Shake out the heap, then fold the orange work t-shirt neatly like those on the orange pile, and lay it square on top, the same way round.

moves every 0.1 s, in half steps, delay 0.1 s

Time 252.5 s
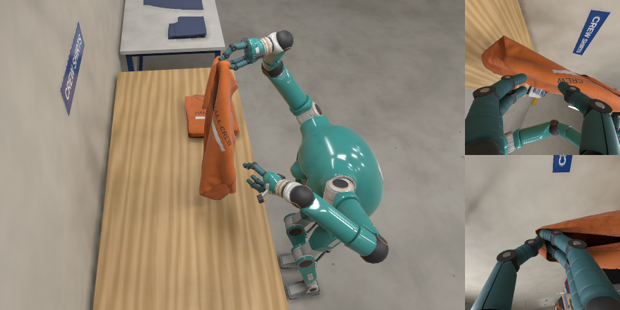C546 R498696541411508455507600504000t500496646i512504647m488505648e548749615 L522775484436532570461408505049t500534646i512467647m488467647e621791420

L500520497524496473500
L501520498524496473500
L500522497524496473500
L501520498523496475500
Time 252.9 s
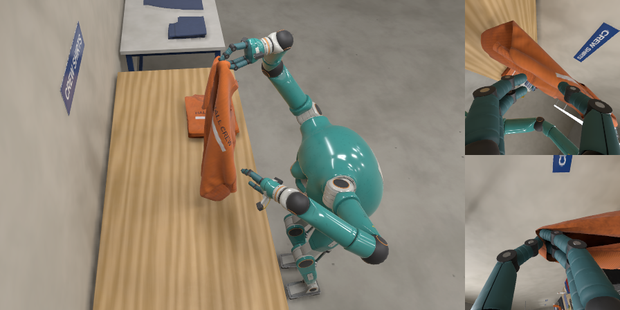C546 R498696541411508455507600504000t500496646i512504647m488505648e548749615 L522780484440531574443419488049t500534646i512467647m488467647e622792420

L502518497523496475500
L501520496523496475500
L500520497523496475500
L501520498524498476500
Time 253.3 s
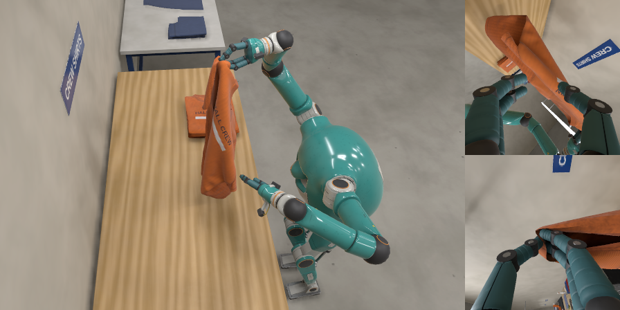C546 R498696541411508455507600504000t500496646i512504647m488505648e548749615 L522784483443530577431432475049t500534646i512467647m488467647e623793420

L501520498523498477500
L500518497521496476500
L500516497520496478500
L501518498520496478500
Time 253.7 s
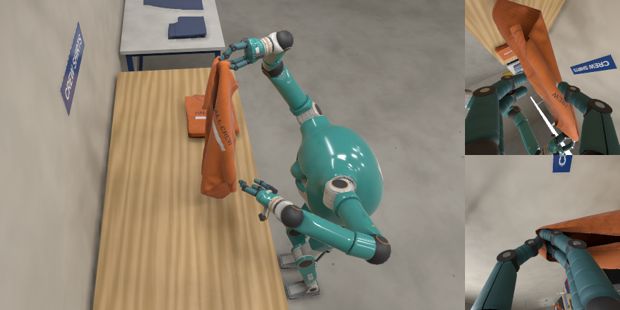C546 R498696541411508455507600504000t500496646i512504647m488505648e548749615 L522787483447527580421451464049t500534646i512467647m488467647e624793420

L501518498520498478500
L501516498519498479500
L500516497518498481500
L501514498518498481500
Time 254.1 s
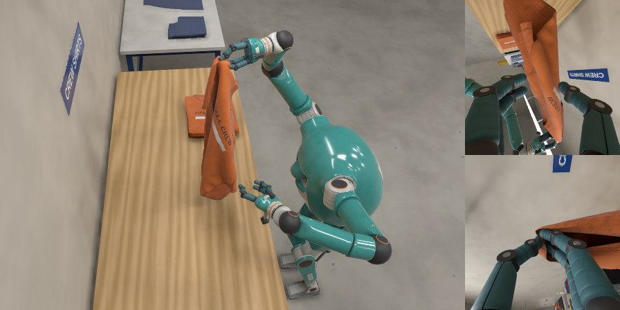C546 R498696541411508455507600504000t500496646i512504647m488505648e548749615 L522791482449523583415470456049t500534646i512467647m488467647e624793420

L501514498516498482500
L501514498515498484500
L500512500514498483500
L500512500512498484500
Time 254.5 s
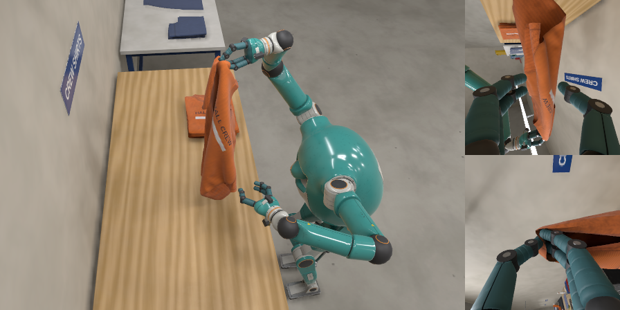C546 R498696541411508455507600504000t500496646i512504647m488505648e548749615 L522794482450520585413487452049t500534646i512467647m488467647e625793420

L501510498513498487500
L500510497511498489500
hold
L500502500
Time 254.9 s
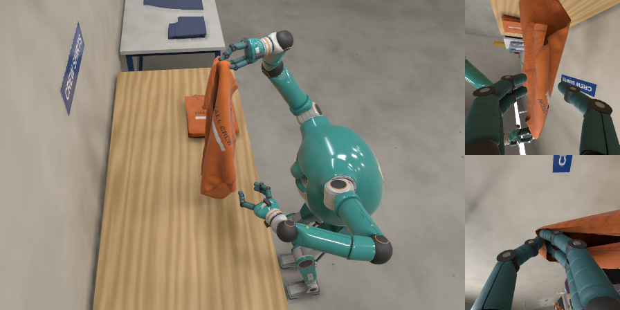C546 R498696541411508455507600504000t500496646i512504647m488505648e548749615 L522796482451517585413500450049t500534646i512467647m488467647e625793420

hold
hold
hold
hold
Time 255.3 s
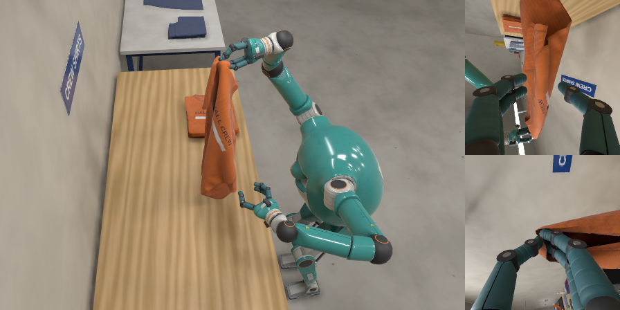C546 R498696541411508455507600504000t500496646i512504647m488505648e548749615 L523796482451517585413500450049t500534646i512467647m488467647e625793420

hold
hold
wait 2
L500500503500498500500t500499500i500501500m500501500
R498500506500504500500 L498500512500496500500t500497500i500502500m500502500
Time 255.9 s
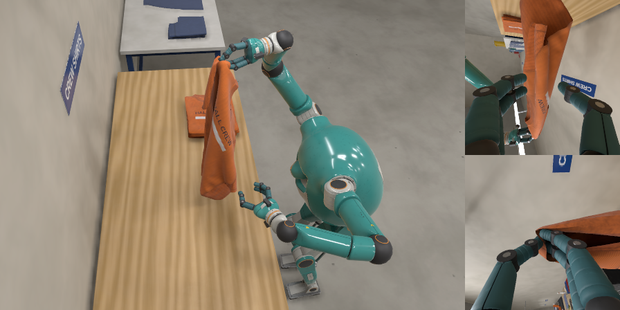C546 R498696541411508455507600504000t500496646i512504647m488505648e548749615 L522796482451517585413500450049t500534646i512467647m488467647e625793420

R493500512499508502500 L497500523500496500500t500493499i500505499m500505499
R489500517500510503500 L494500533500494500500t500497500i500502500m500502500
R485502519500512503500 L491500537498492499500t500501500
R485502519500514503500e494504498 L491500541498492499500
